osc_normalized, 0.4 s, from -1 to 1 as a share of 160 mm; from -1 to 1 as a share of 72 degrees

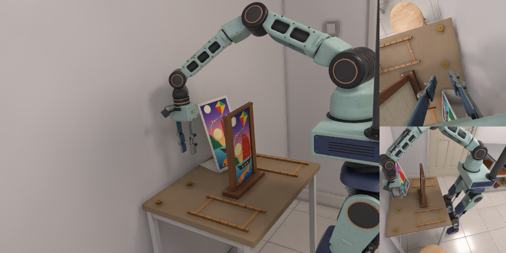R 618 99 170, -1 0 -100, 100 1 -1, 39. Base. Camera -257 1105 703, 61 -72 -32, -78 -61 -12

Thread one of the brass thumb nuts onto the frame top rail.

[0.066, 0.028, -0.549, 0.000, 0.000, 0.000, 0.43, 0.000, 0.000, 0.000]
